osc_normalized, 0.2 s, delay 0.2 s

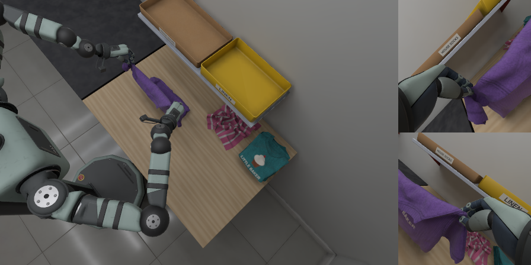R 569 -152 1076, 23 37 -90, 94 15 31, 0, tips 16 44 100, 23 49 106, 4 47 104, -10 43 102. L 579 158 1066, 27 -22 -94, -94 16 -31, 0, tips 12 -32 106, 18 -43 106, 4 -42 106, -10 -39 102. Base. Camera 338 -493 1963, 26 20 -95, 74 -67 6

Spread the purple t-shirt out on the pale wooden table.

[0.003, 0.001, -0.002, 0.000, 0.000, 0.000, 1.00, 0.000, 0.000, 0.000, 0.000, 0.000, 0.000, 0.000, 0.000, 0.000, 0.000, 0.000, 0.000, 0.002, 0.000, -0.001, -0.006, -0.003, 0.006, 0.99, 0.000, 0.000, 0.000, 0.000, 0.000, 0.000, 0.000, 0.000, 0.000, 0.000, 0.000, 0.000, 0.000, 0.000, 0.000]
